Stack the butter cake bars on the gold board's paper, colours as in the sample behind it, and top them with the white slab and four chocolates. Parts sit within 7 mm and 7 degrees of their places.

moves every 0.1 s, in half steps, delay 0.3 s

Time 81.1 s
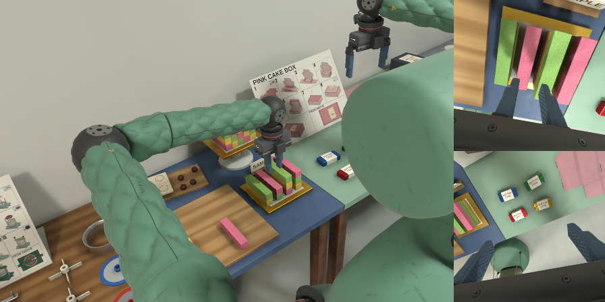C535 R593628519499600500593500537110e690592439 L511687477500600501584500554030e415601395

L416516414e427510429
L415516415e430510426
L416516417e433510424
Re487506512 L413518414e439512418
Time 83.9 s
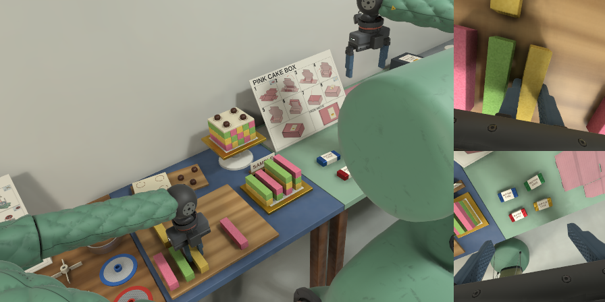C535 R593628519499600500593500537110e690592439 L451711419500600500584500554024e369609335

L499484499
L500466500
L508442509
L521430521e512472529
L540432542e526468560
L556444560
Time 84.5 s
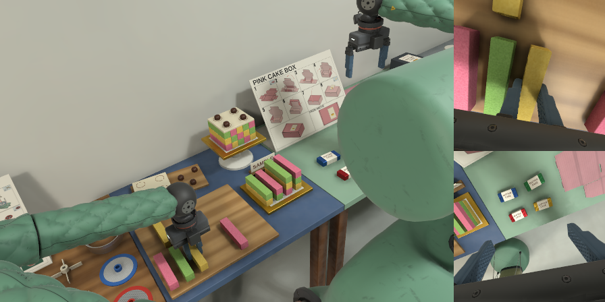C535 R593628519499600500593500537110e690592439 L451708419500600499584500554024e369607334

L568462574
L571478581
L576486583e564500609
Re487500509 L576488583e567498606
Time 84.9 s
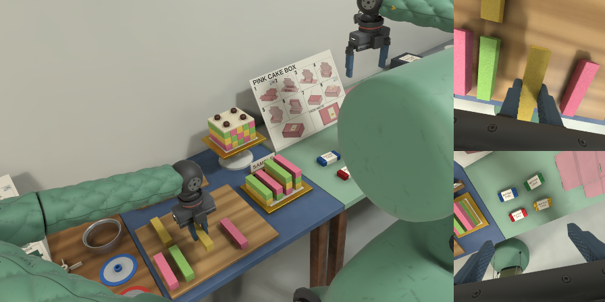C535 R593628519499600500593500537110e690592439 L460695429500600500584500554024e375601347

L576486583
L576486583
L574490581e575512591
L574490584503500500500e584506592
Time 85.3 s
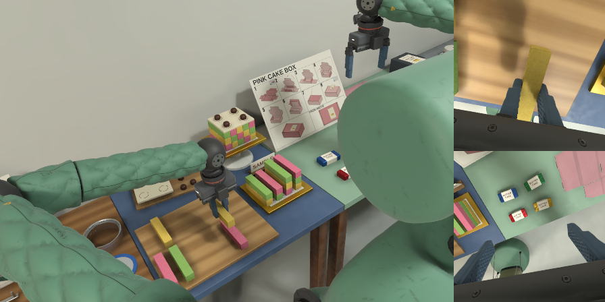C535 R593628520499600500593500537110e690592439 L478692449500600499584500554024e388600367

L574488584
L573490580
L573492580
L567496576e586520571
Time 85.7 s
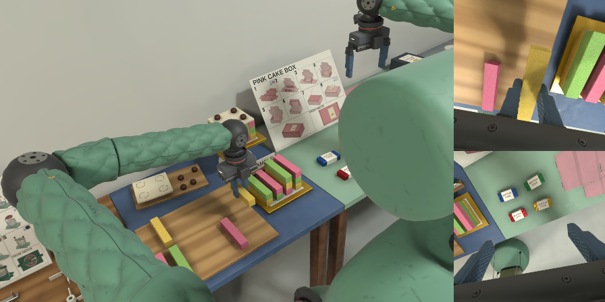C535 R593628519499600500593500537110e690593439 L491691464500600499584500554024e402601384

L556500560e574518557
L540500542e560516543
L519504518
hold
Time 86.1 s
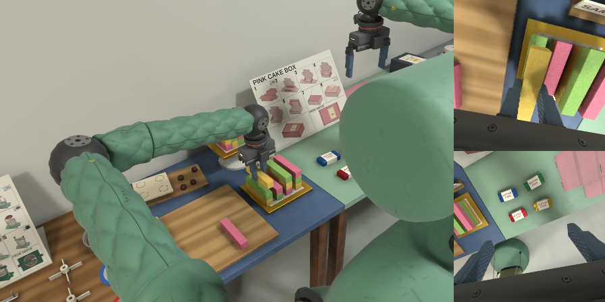C535 R593628519499600500593500537110e690591439 L506690481500600499584500554024e418603397

hold
L497496497
hold
hold
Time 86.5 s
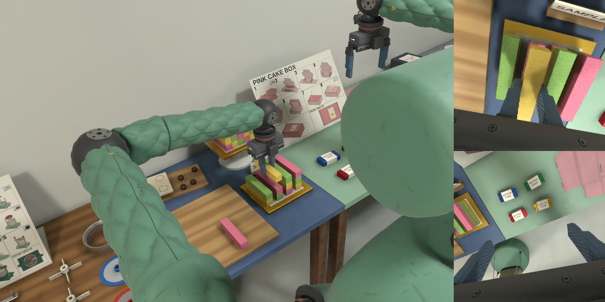C535 R593628519499600500593500537110e690592439 L510691485500600500584500554024e421604399

L499522499
L499544499
L499542499
L499518499500498500506
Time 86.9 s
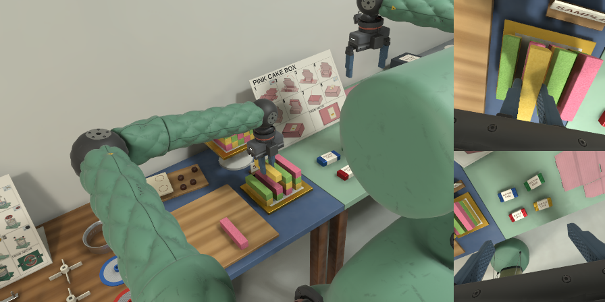C535 R593628519499600500593500537110e690592439 L510691485500600500584500554024e421604399

hold
hold
hold
hold
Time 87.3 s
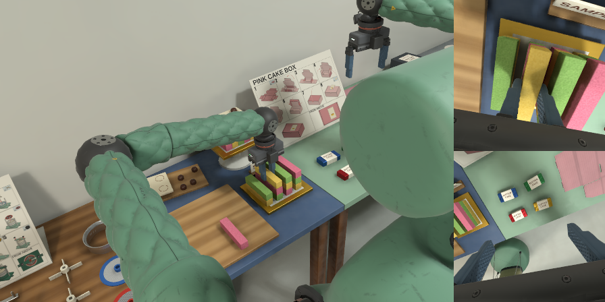C535 R593628519499600500593500537110e690592439 L510699485500600500584500555024e421608400

hold
L499472499
L498446494e505478503
L485434474e485470489
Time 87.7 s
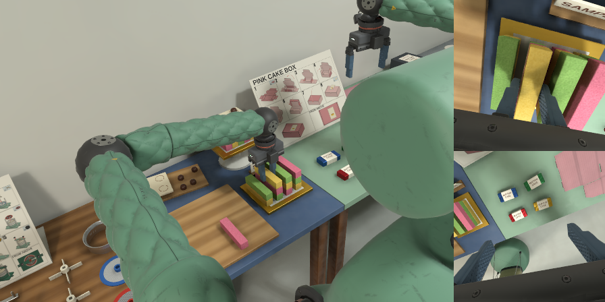C535 R593628519499600500593500537110e690592439 L510698485500600500584500555030e421608400

L469448450e468472475
L452474425
L443502411500500500504
L438522403
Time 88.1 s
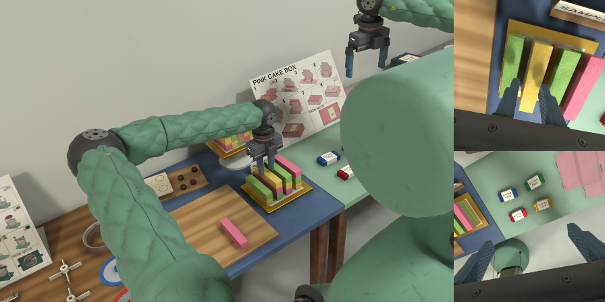C535 R593628519499600500593501537110e690592439 L507688480500600500584500555030e416601396

L438532403e435516445
L441536403e440516444
L442534404e443516441
L442542404e447528440
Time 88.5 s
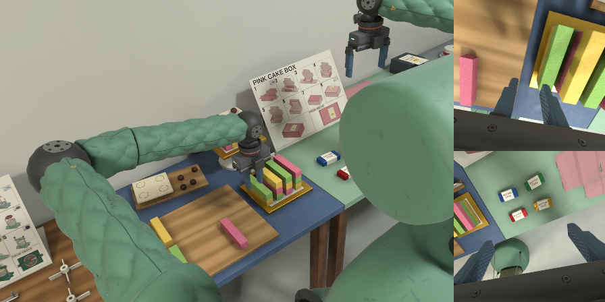C535 R593628519499600500593500537110e690592439 L495692462500600501584500555034e401601383

L443536411499502501500e451522442
L455532431
L469526450
L485518474
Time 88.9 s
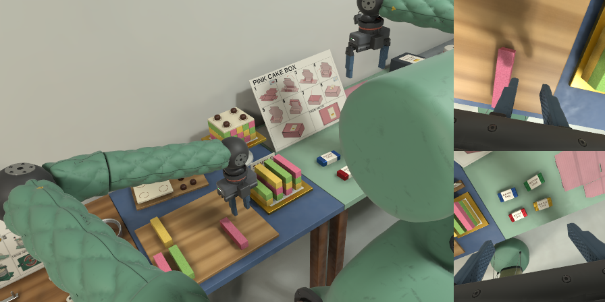C535 R593628519499600500593501537110e690592439 L482700441499600500584500554034e389604369

hold
hold
hold
L499522496501500499500
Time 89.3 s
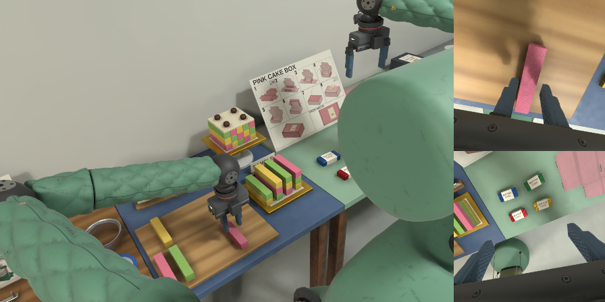C535 R593628519499600500593500537110e690592439 L479703437499600500584501554034e385606364

L499544496
L499544496
L500522497
hold
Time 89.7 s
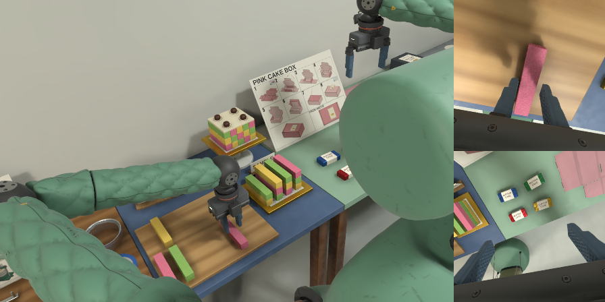C535 R593628519499600500593500537110e690592439 L479708437500600500584500554034e385609364

hold
L499496499
L499498499499500499489
Le505498509
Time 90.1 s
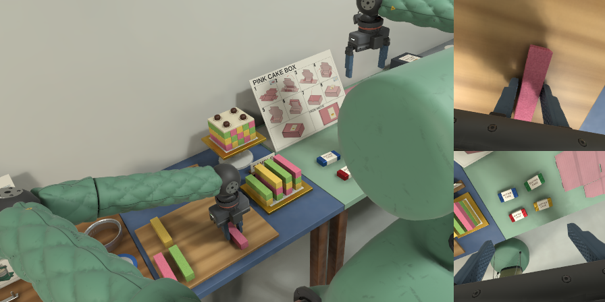C535 R593628519499600500593500537110e690592439 L479711437500600500584500554034e385611365

hold
hold
hold
hold
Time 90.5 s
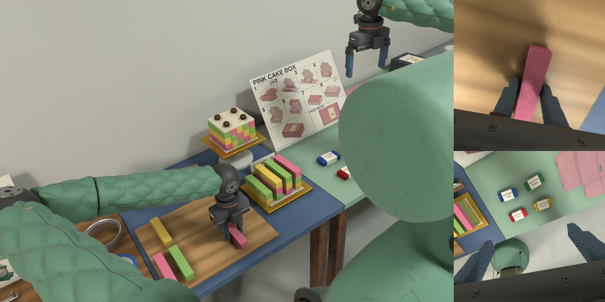C535 R593628519499600500593500537110e690593439 L479711437501600500584500554025e386610365

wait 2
L499482499
L500466500
L505446509
L514434522
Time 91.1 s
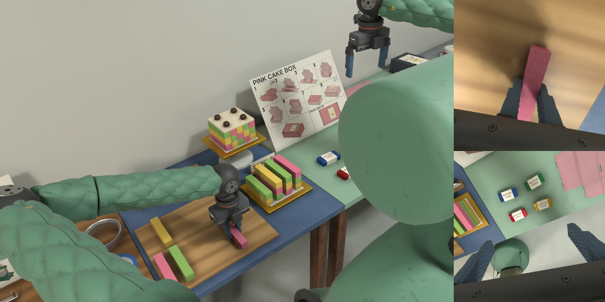C535 R593628519499600500593500537110e690593439 L479711437500600500584500554023e386609365

L524430545e526470536
Re487502509 L533440562501498501500e538474552
L540454579e555484566
L546472585e564498572
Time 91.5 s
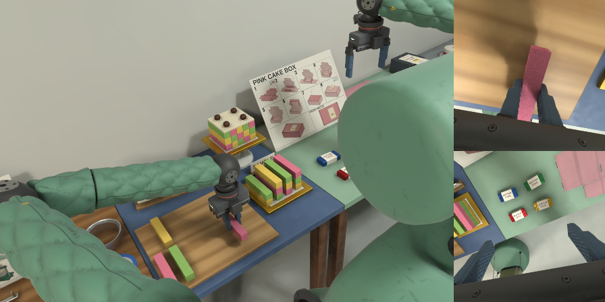C535 R593628519499600500593500537110e690592439 L481700440500600500584500554023e387604367

L545476591
L545480591
L546484588
L543488582e571512565
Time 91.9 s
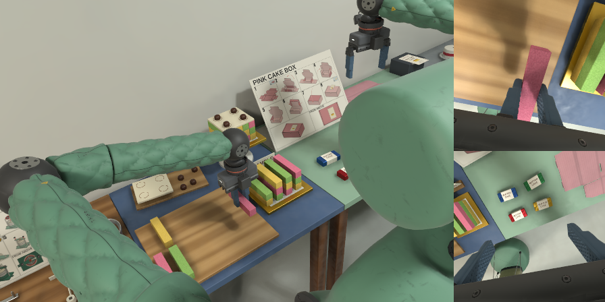C535 R593628520499600500593501537110e689593439 L491692459500600500584500555023e398600380

L534494563
L524502545
L510504520
hold
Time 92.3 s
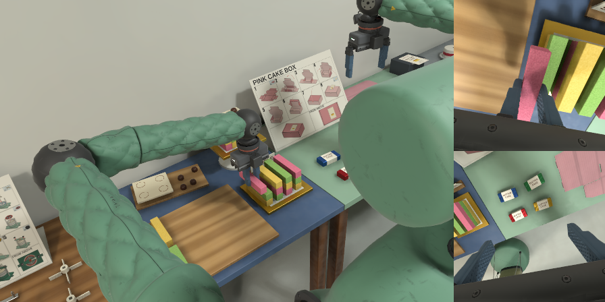C535 R593628519499600500593500537110e690592439 L499690475500600500584500555023e411601391

hold
hold
L500498497
hold
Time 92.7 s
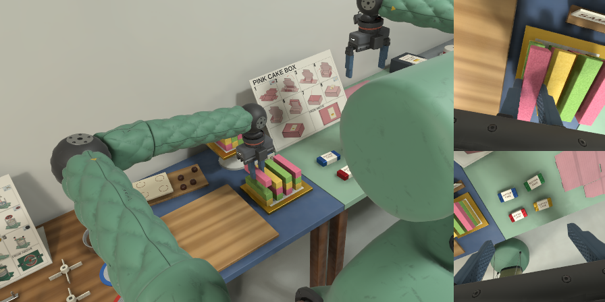C535 R593628519499600500593500537110e690592439 L501691479500600500584500555023e413602393

L500512497
L499536499
L500544497500502500500
L500528497
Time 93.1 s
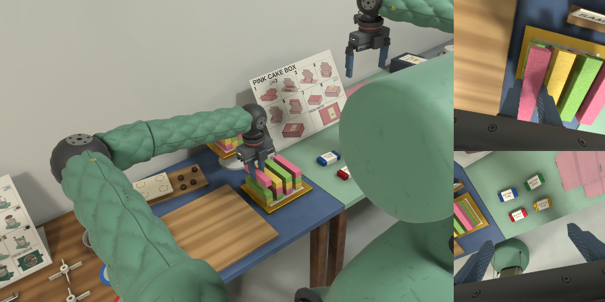C535 R593628519499600500593501537110e690592439 L501692479500600500584500555023e413603393

L499508499501500499507
hold
hold
hold
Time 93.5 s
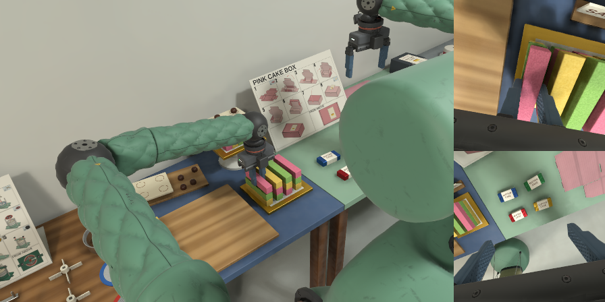C535 R593628519499600500593500537110e690592439 L501698479500600500584500554023e414607394

hold
hold
L499468499e508490506
Re488504511 L497442497e504476499
L488440489503500495500e488478489
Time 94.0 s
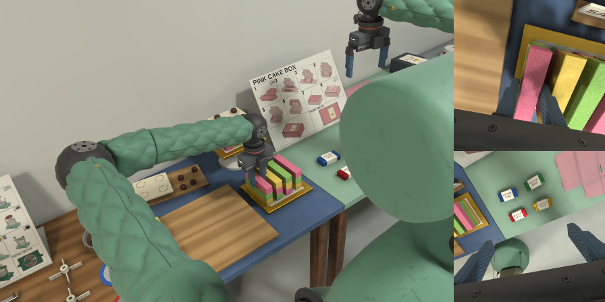C535 R593628519499600500593500537110e690592439 L501698479500600500584500554030e413607394

L477470480506500489500
L466484477510500484500
L463494476511500482470
L469500480508500485500
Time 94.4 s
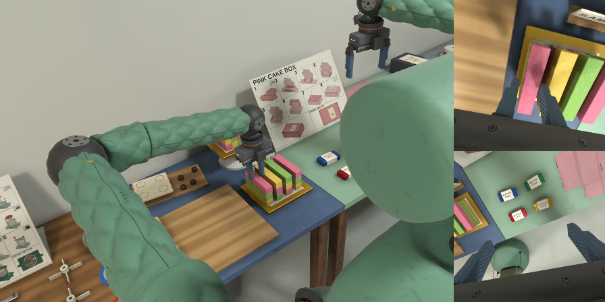C535 R593628519499600500593501537110e690593439 L499690478504600503584495554030e409602390

L481502485506500489500
L492500491
hold
hold
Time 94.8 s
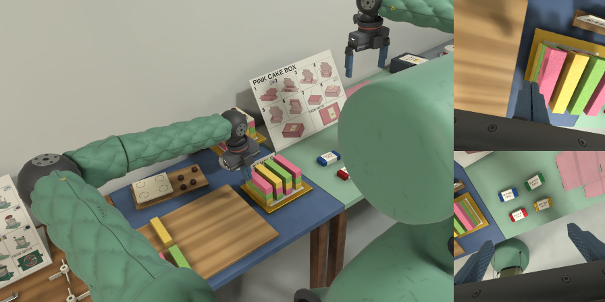C535 R592628519499600500593500537110e690593439 L493690474514599509583483554000e399606381

hold
hold
hold
hold
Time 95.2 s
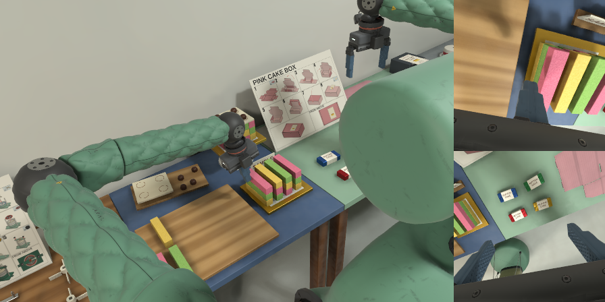C535 R593628519499600500593501537110e690593439 L493690474515599509583483554000e398606380

hold
hold
hold
L499524499
L501552499e515534516
